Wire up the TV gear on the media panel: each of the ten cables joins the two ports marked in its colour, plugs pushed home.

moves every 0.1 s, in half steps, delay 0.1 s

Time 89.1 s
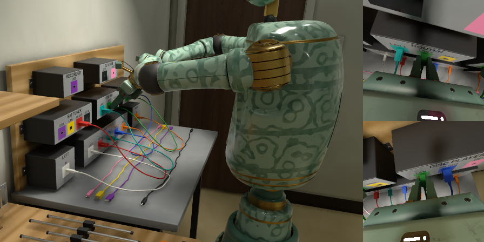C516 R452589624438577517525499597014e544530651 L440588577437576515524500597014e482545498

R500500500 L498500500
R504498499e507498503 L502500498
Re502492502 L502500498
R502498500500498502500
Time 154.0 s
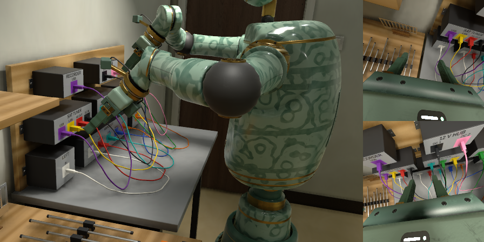C516 R458548553441580514523500597051e504528608 L449569462434573515523500597077e520527390

R537508600500502492506e550514589
R537508600498502492500e555520584
R535508601498500490506e563520582
R535510601498500490500e568520577
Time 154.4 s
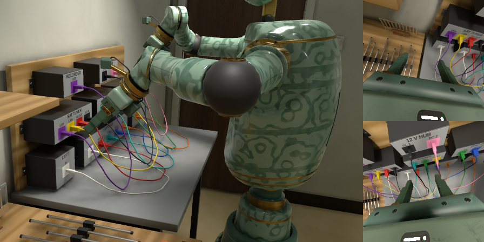C516 R466550574445583513523500597063e515531627 L449569462434573515523500597077e520526390

R535508601498502490506e573520572
R537508600500502490500e576520565
R534506599498500492506
R533508593498500492500
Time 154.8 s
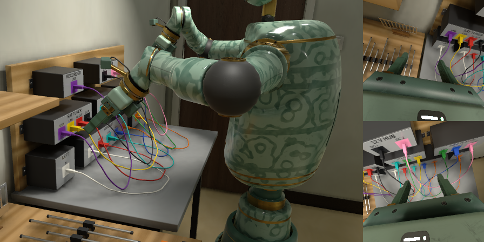C516 R474551595451586511523500597075e530536642 L449569462434573515523500597077e520526390

R528506582
R522504561501502496500
R514502536499502496500
R505500515
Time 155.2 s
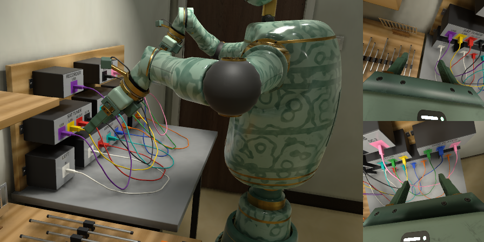C516 R479552610454588511523500597075e545538651 L449569462434573515523500597077e520526390

R501500504500500498503
hold
hold
hold
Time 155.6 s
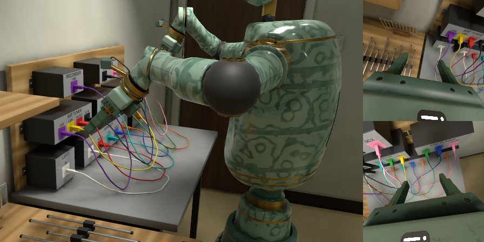C516 R479553611455589510523501597078e547538652 L449569462434573515522500597077e520526390

hold
hold
hold
hold
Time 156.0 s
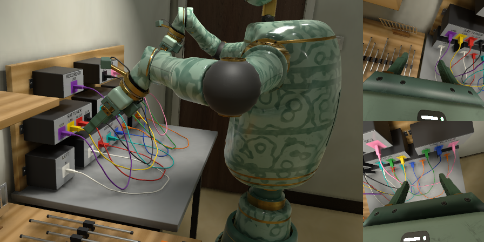C516 R479553611455589510523501597078e547538652 L449569462434573515523500597077e520526390

hold
hold
hold
hold
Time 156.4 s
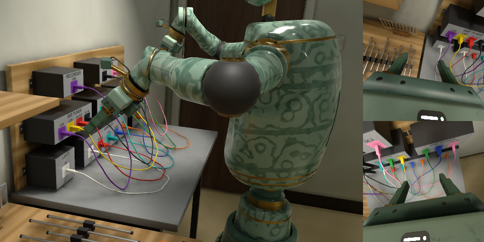C516 R479553611455589510523501597078e547538652 L449569462434573515523500597077e520526390

done
